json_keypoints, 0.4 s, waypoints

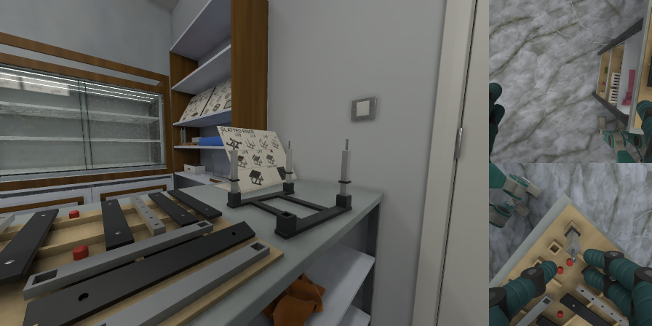R 389 169 221, 0 0 -100, 76 65 0, 25, tips 0 -22 146, 12 21 146, -12 21 146. L 509 464 355, 26 0 -96, -1 -100 0, 126, tips 0 75 145, 12 -74 147, -12 -74 147. Base. Head -46 6. Camera 168 -66 182, 69 -71 -10, -72 -70 0
{"right": {"points": [388.5, 169.5, 341.1, 371.3, 154.8, 221.1, 405.9, 184.2, 221.1], "thumb": [0.0, -21.8, 145.7], "index": [11.5, 20.6, 146.4], "middle": [-11.5, 20.8, 146.4]}, "left": {"points": [477.9, 464.3, 470.5, 508.7, 391.4, 354.5, 510.2, 537.5, 355.0], "thumb": [0.0, 75.1, 145.5], "index": [11.5, -74.1, 146.5], "middle": [-11.5, -74.1, 146.5]}, "base": [0.0, 0.0, 0.000], "head": [-0.800, 0.100]}

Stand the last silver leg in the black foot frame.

{"right": {"points": [389.8, 169.6, 286.5, 372.3, 154.7, 166.5, 407.3, 184.4, 166.5], "thumb": [0.0, -21.8, 145.8], "index": [11.5, 20.7, 146.4], "middle": [-11.5, 21.2, 146.3]}, "left": {"points": [478.2, 464.4, 470.3, 508.9, 391.4, 354.3, 510.4, 537.5, 354.8]}, "base": [0.0, 0.2, 0.000], "head": [-0.800, 0.102]}
